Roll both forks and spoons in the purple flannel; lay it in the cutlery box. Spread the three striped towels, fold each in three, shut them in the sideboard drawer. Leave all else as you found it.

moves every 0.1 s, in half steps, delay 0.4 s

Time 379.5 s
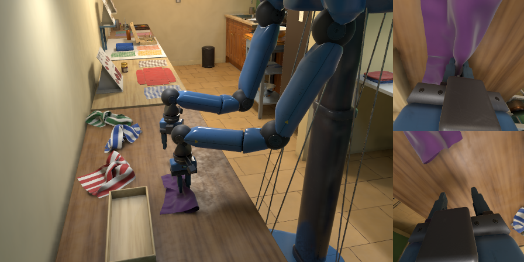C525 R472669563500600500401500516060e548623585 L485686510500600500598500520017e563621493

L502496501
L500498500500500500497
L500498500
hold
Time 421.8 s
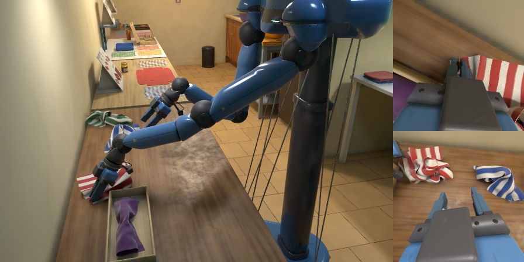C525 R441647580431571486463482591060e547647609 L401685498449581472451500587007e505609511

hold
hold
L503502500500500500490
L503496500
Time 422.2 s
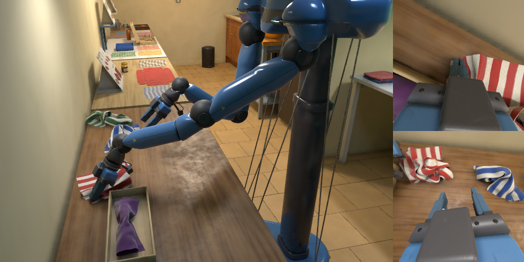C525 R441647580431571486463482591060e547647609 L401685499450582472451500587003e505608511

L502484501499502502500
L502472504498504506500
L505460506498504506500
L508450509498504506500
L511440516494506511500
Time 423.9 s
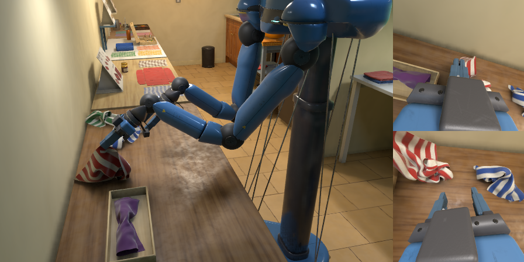C525 R441648580431571486463482591060e547647609 L413638517423559475469500595003e530633517

L540418523497508518500
L541420518495508516500
L544420518494508518500
L546420515496508519500
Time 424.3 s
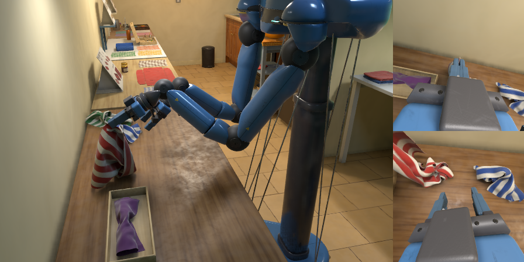C525 R441648580431571486463482591060e547647609 L422616523413545478476499597003e536636519

L549422512497508518500
L552422511497508518500
L552424514497508518500
L548434513498506516500
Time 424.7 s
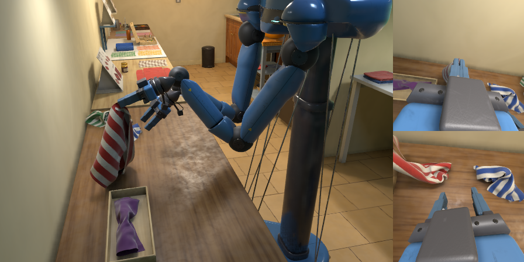C525 R441648580431571486463482591060e547647609 L431601527407533482481500598003e539637520

L543444510498504513500
L530460507497504510500
L516476505
L509488502500502503500
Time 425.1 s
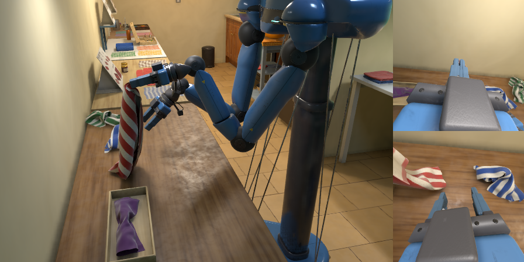C525 R441648580431571486463482591060e547647609 L442584530403520487487500599003e541638522

hold
hold
hold
hold
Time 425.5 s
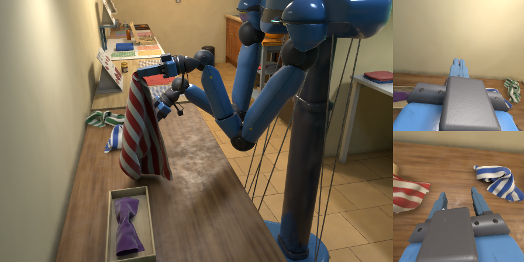C525 R441648580431571486463482591060e547647609 L448576531402514489489500599003e542638523

L499500502
hold
hold
hold
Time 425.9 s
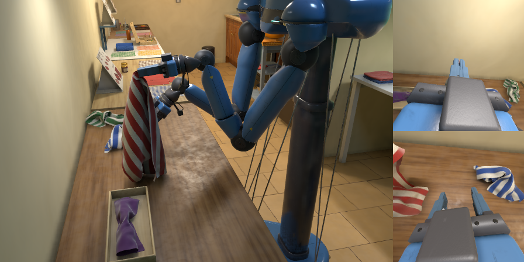C525 R441648580431571486463482591060e547647609 L448576531402514489489500599003e542638523

hold
hold
hold
hold
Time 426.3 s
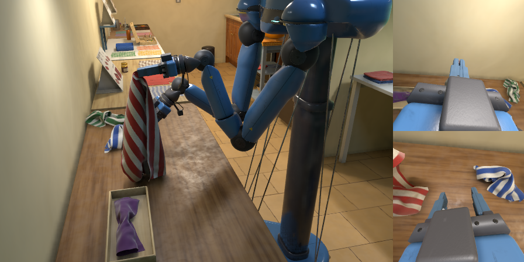C525 R441648580431571486463482591060e547647609 L448576531402514489489500599003e542638523

hold
hold
hold
hold
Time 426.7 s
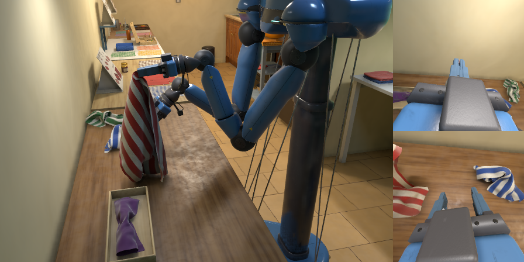C525 R441648580431571486463482591060e547647609 L448576531402514489489500599003e542638523

hold
hold
hold
hold
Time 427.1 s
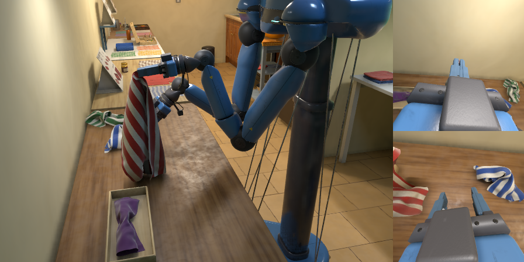C525 R441648580431571486463482591060e547647609 L448576531402514489489500599003e542638523

hold
hold
hold
hold
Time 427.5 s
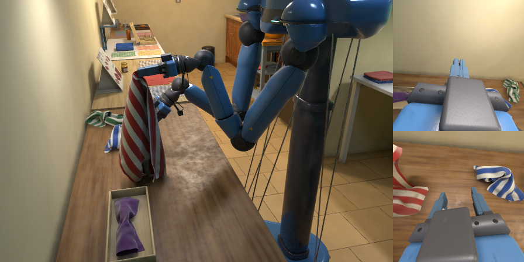C525 R441648580431571486463482591060e547647609 L448576531402514489489500599003e542638523

hold
hold
hold
hold
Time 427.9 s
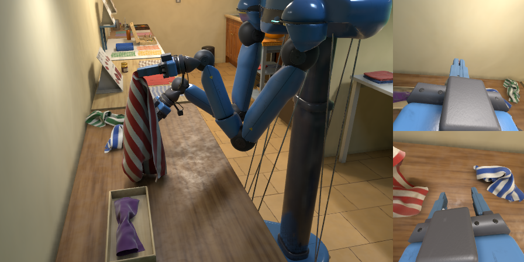C525 R441648580431571486463482591060e547647609 L448576531402514489489500599003e542638523

hold
hold
R503500502499500502490 L500510503
R508500503496500505500 L497522508501502498500
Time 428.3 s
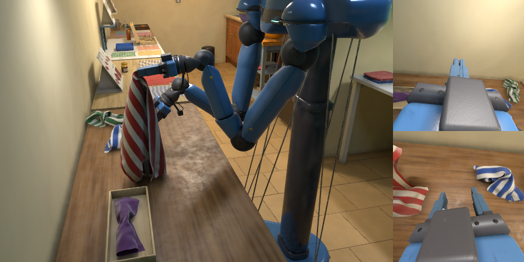C525 R441648580431571486463482591060e547647609 L448576531402514489489500599003e542638523

R516500505492502511500 L492540514500506497500
R523502510488502513500 L487554520500508497500
R527502510485502516500 L481554526500508497500
R529502512484504518500 L476546532501506496500
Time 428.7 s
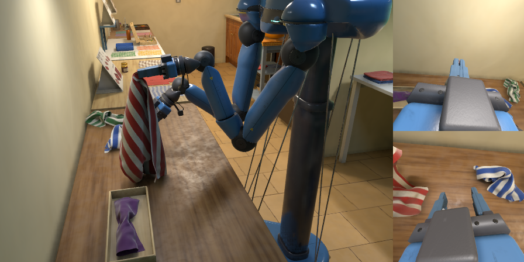C525 R442648580430569485464482591056e548647610 L448579532402515490490500599003e543639522

R530502513486504519500 L470540540501506496500
R529502512486502519500 L462536547500506497500
R529502512484502518500 L456530549500506497500
R528502513484502518500 L452524554500506497500
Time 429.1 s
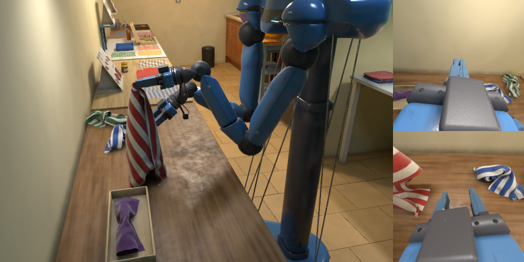C525 R447648582421559480468488594050e563648614 L443590537402517495495500600003e548641521

R528500513485502516500 L451518556501506498500
R524500511486502515500 L452512554501506498500
R518502506490502513500 L464506541
R512502504494502508500 L476502525
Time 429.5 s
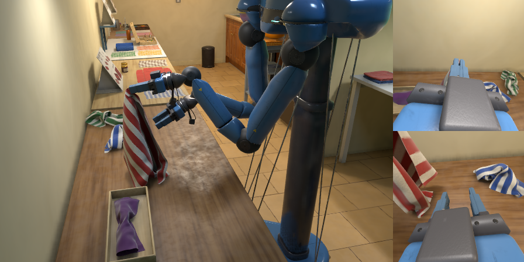C525 R453649584415546476470494595050e575647617 L435597547402519498498500600003e547640523

L489498512
hold
hold
hold
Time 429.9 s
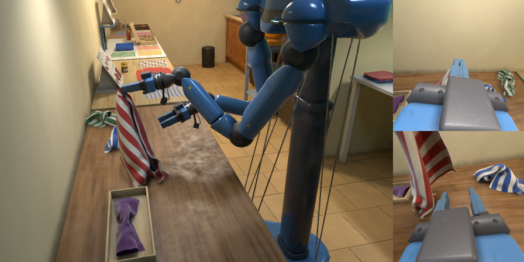C525 R458649586410535474472499596050e586644620 L426599557402520501501500600003e540636528

hold
hold
hold
hold
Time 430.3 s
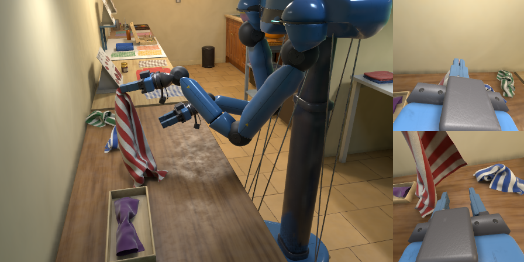C525 R458649587410534474473500596050e588643620 L425599558402520501501500600003e539636529

hold
hold
L500500500
hold
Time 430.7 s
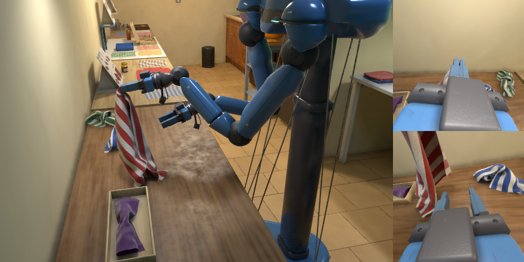C525 R458649587410534474472500596050e588643620 L425599558402520501501500600003e539636528

hold
hold
hold
hold
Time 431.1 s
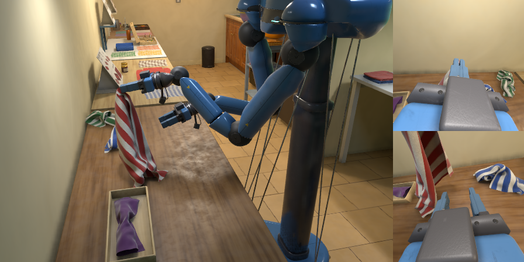C525 R458649587410534474472500596050e588643620 L425599558402520501501500600003e539636528

hold
hold
hold
hold
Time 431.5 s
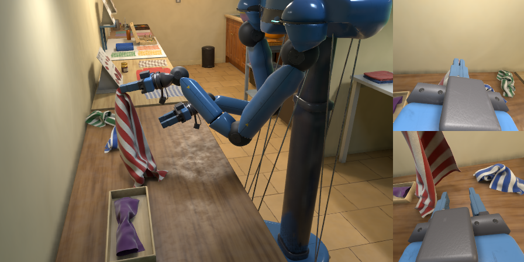C525 R458649587410534474472500596050e588643620 L425599558402520501501500600003e539636528

hold
hold
hold
hold
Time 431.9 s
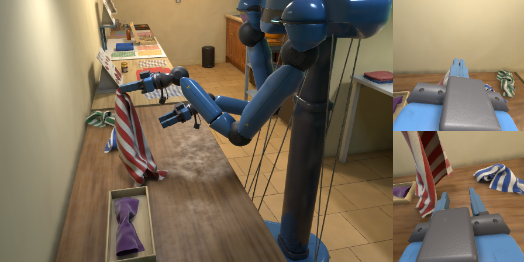C525 R458649587410534474472500596050e588643620 L425599558402520501501500600003e539636528

hold
hold
hold
hold
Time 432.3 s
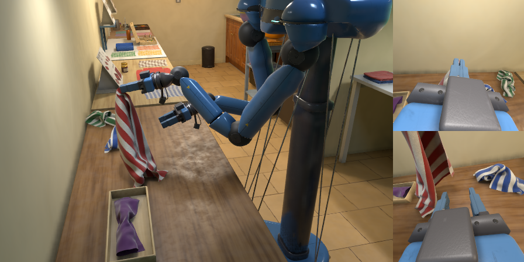C525 R458649587410534474472500596050e588643620 L425599558402520501501500600003e539636528

hold
hold
hold
hold
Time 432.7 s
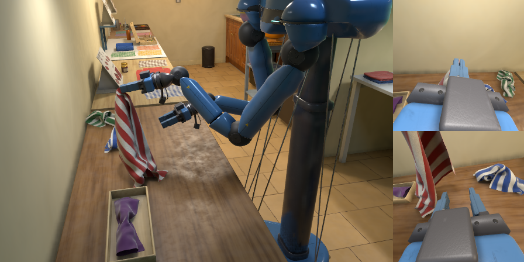C525 R458649587410534474472500596050e588643620 L425599558402520501501500600003e539636528

hold
hold
hold
hold
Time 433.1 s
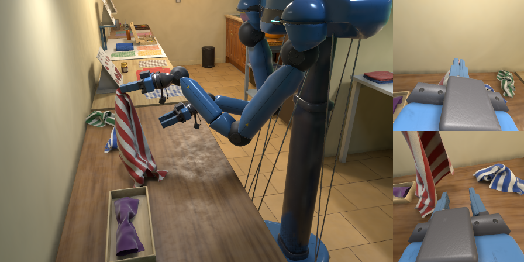C525 R458649587410534474472500596050e588643620 L425599558402520501501500600003e539636528

hold
hold
hold
hold
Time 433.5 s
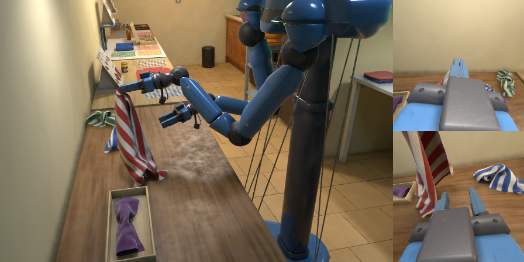C525 R458649587410534474472500596050e588643620 L425599558402520501501500600003e539636528

hold
hold
hold
hold
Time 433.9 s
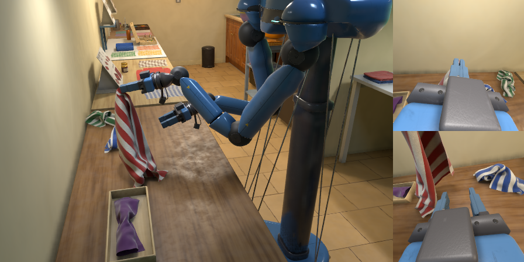C525 R458649587410534474472500596050e588643620 L425599558402520501501500600003e539636528

hold
hold
hold
hold
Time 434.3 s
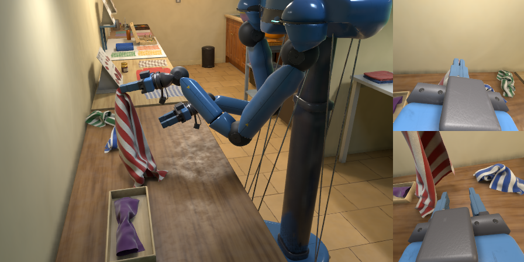C525 R458649587410534474472500596050e588643620 L425599558402520501501500600003e539636528

hold
hold
hold
R494500495
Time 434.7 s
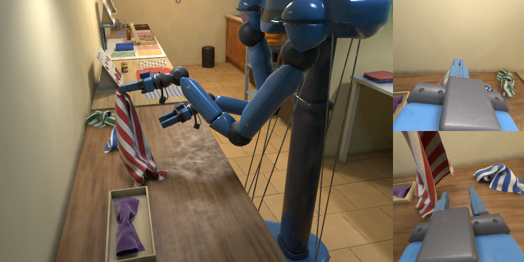C525 R458649587410534474472500596050e588643620 L425599558402520501501500600003e539636528

R484500488500502500500
R468500476500504500500
R455502466500504500500
R445502464500506500500
R441504466500508500500
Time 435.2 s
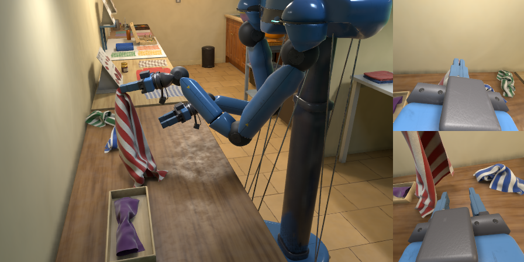C525 R457649586410534474473500596050e585644620 L425599558402520501501500600003e539636528

R442506471500508500500
R446506479500506500500
R449508484
R451510488
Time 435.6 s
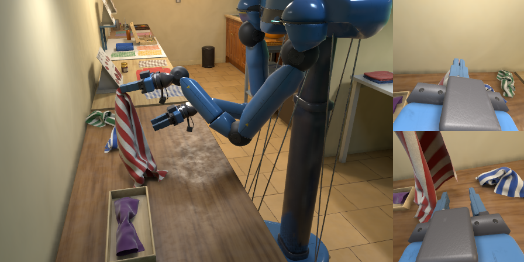C525 R448649580409534478476500597050e575647619 L425599558402520501501500600003e539636528

R454514491
R456516492
R463516492
R472514494
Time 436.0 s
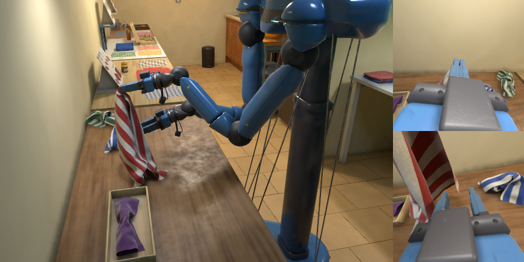C525 R435651575408534482481500598050e562648614 L425599558402520501501500600003e539636528

R482510497
R490506497
hold
hold
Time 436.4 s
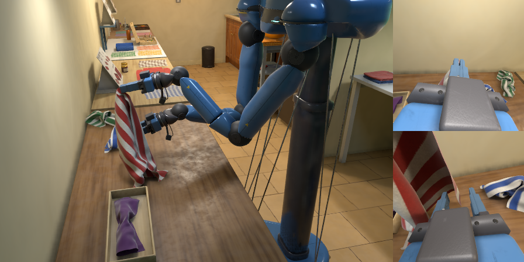C525 R425655573408534482480500598050e553648611 L425599558402520501501500600003e539636528

hold
R502500501500500500460
R500500500500500500460
R500500500500500500460
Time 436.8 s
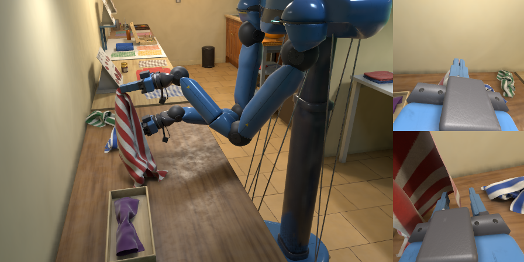C525 R422656572408534482480500598050e551648610 L425599558402520501501500600003e539636528

hold
R500498500500500500461
R500498500
hold
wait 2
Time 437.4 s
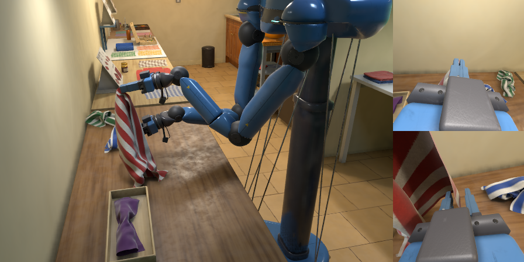C525 R422657572408534482480500598024e551648610 L425599558402520501501500600003e539636528

hold
hold
hold
hold
